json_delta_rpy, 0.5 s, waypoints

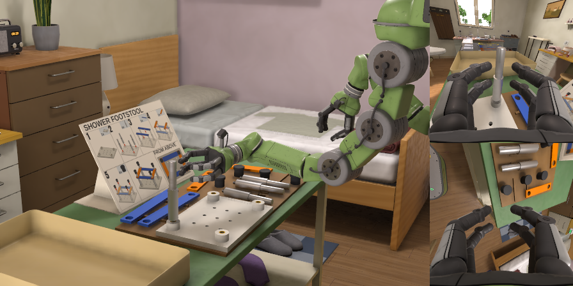R 468 -77 204, 40 13 -91, 89 18 42, 32, tips 18 -24 147, 18 24 146, -18 24 146, -18 -24 146. L 533 480 184, 3 100 -6, 100 -2 8, 34, tips 19 25 147, 18 -24 147, -18 -25 147, -18 24 146. Base. Camera -691 1517 741, 70 -65 -29, -68 -73 1

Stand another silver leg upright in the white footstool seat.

{"right": {"position": {"x": 0.0, "y": 0.0, "z": 0.3}, "rotation": {"roll": 0.1, "pitch": 0.0, "yaw": 0.0}, "grip": 0.26, "thumb": {"thumb_x": 0.0, "thumb_y": -0.2, "thumb_z": 0.1}, "index": {"index_x": 0.0, "index_y": 0.0, "index_z": 0.5}, "middle": {"middle_x": 0.0, "middle_y": 0.0, "middle_z": 0.5}, "ring": {"ring_x": 0.0, "ring_y": 0.0, "ring_z": 0.5}}, "left": {"position": {"x": 13.1, "y": -73.8, "z": -13.5}, "rotation": {"roll": -24.1, "pitch": -22.2, "yaw": 11.3}, "grip": 0.26, "thumb": {"thumb_x": 0.0, "thumb_y": -0.4, "thumb_z": -0.5}, "index": {"index_x": 0.0, "index_y": -0.1, "index_z": 0.7}, "middle": {"middle_x": 0.0, "middle_y": 0.1, "middle_z": 0.1}, "ring": {"ring_x": 0.0, "ring_y": -0.1, "ring_z": -0.1}}}
